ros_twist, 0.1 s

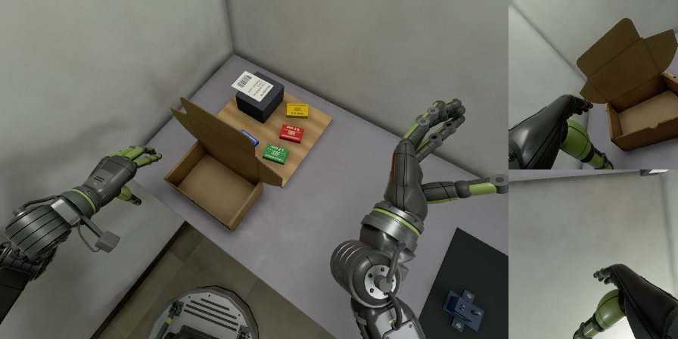R 632 -417 417, 51 -72 48, 86 39 -33, 96, tips 15 -12 123, 21 106 124, 4 106 125, -13 107 122, -28 104 102. L 515 135 179, 32 -2 -95, -94 11 -32, 96, tips 15 12 123, 21 -106 124, 4 -106 125, -13 -107 122, -28 -104 102. Base. Camera 407 -197 710, 35 16 -92, 30 -95 -5

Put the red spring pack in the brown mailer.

right_twist: {linear: {x: -0.051, y: -0.086, z: -0.121}, angular: {x: 1.31, y: 0.53, z: -0.53}}
right_gripper: {position: 0.096}
right_thumb: {thumb_x: 0.000, thumb_y: 0.000, thumb_z: 0.000}
right_index: {index_x: 0.000, index_y: 0.000, index_z: 0.000}
right_middle: {middle_x: 0.000, middle_y: 0.000, middle_z: 0.000}
right_ring: {ring_x: 0.000, ring_y: 0.000, ring_z: 0.000}
right_little: {little_x: 0.000, little_y: 0.000, little_z: 0.000}
left_twist: {linear: {x: 0.000, y: 0.000, z: 0.000}, angular: {x: 0.00, y: 0.00, z: 0.00}}
left_gripper: {position: 0.096}
left_thumb: {thumb_x: 0.000, thumb_y: 0.000, thumb_z: 0.000}
left_index: {index_x: 0.000, index_y: 0.000, index_z: 0.000}
left_middle: {middle_x: 0.000, middle_y: 0.000, middle_z: 0.000}
left_ring: {ring_x: 0.000, ring_y: 0.000, ring_z: 0.000}
left_little: {little_x: 0.000, little_y: 0.000, little_z: 0.000}
cmd_vel: {linear: {x: 0.000, y: 0.000}, angular: {z: 0.00}}
